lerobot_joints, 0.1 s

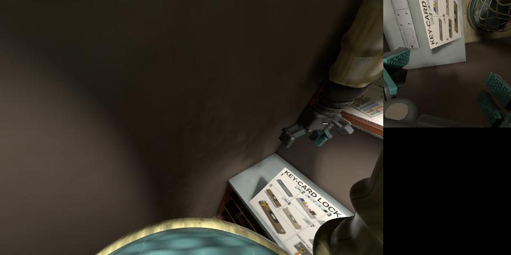R joints 163 -11 -40 132 28 -45 -57, 458 -441 472, 0 0 -100, 0 100 0, 112. Torso joints 837. Base. Camera 134 -3 844, 76 -4 -65, -5 -100 0
{"j1.pos": 163.0, "j2.pos": -11.1, "j3.pos": -39.9, "j4.pos": 131.8, "j5.pos": 27.7, "j6.pos": -45.2, "j7.pos": -57.4, "grip.pos": 100, "t1.pos": 836.7, "forward.pos": 0.0, "left.pos": 0.0, "turn_left.pos": 0.0}

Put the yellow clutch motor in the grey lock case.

{"j1.pos": 163.2, "j2.pos": -11.1, "j3.pos": -40.0, "j4.pos": 132.0, "j5.pos": 27.6, "j6.pos": -45.2, "j7.pos": -57.5, "grip.pos": 100, "t1.pos": 836.6, "forward.pos": -0.9, "left.pos": 0.0, "turn_left.pos": -3.5}
